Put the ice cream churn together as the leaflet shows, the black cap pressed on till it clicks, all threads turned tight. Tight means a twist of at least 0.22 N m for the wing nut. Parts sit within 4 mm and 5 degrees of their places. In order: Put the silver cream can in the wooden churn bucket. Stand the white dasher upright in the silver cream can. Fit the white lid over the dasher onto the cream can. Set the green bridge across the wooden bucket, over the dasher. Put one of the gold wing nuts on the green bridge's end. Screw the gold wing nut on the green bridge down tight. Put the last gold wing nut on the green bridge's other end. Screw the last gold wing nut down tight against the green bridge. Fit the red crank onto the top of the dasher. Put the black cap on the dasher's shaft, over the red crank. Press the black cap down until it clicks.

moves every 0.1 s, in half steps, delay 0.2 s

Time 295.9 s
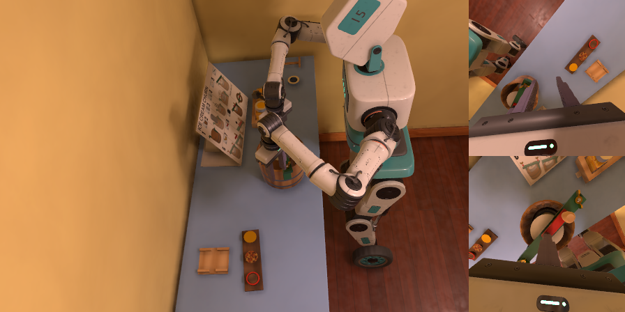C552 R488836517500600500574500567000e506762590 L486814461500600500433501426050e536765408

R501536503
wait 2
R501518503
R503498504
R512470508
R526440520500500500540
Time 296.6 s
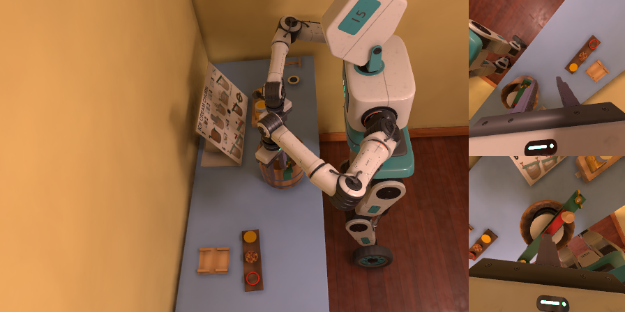C552 R489836518500600500574500567000e507762590 L486815461500600500433501426050e536765407

R554430540499500502540
R578434559500500500540
R587444568501500498540
R582452568501500498540
R562464555501500498540
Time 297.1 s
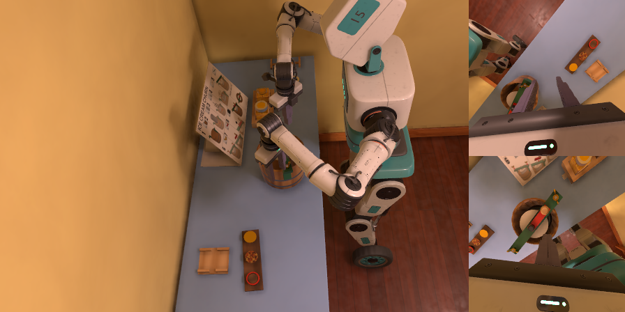C552 R502821528499600500574501567010e510754600 L486815461500600501433501426050e536765408

R539478538501500498540
R520490519
R506498505
hold
hold
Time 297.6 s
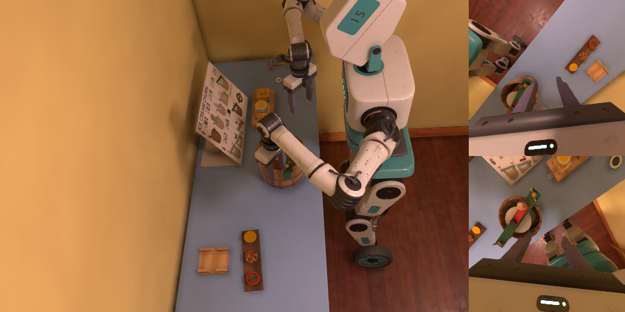C552 R514814538499600500574501567080e516748613 L486815461500600501433501426050e536765408

hold
hold
hold
hold
hold
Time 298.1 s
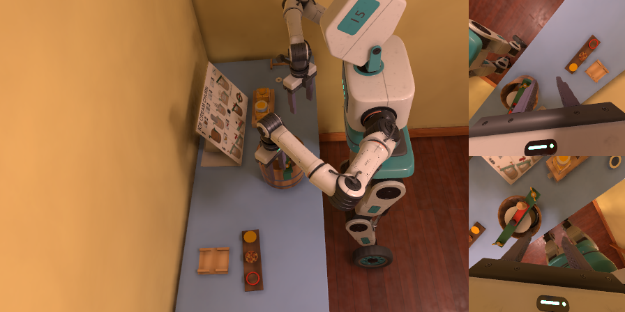C552 R514814538500600500574500567080e516749613 L486815461500600500433501426050e536765408

hold
hold
hold
hold
hold
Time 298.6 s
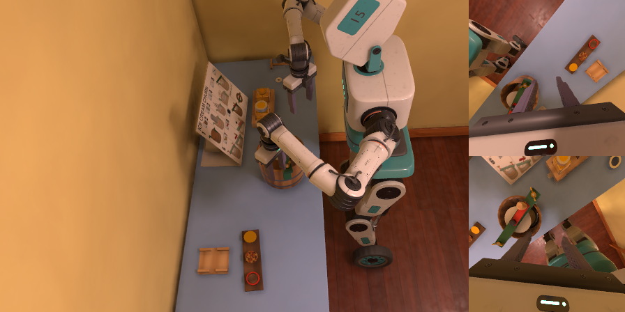C552 R514814538500600500574500567080e516749613 L486815461500600500433501426050e536765408

done
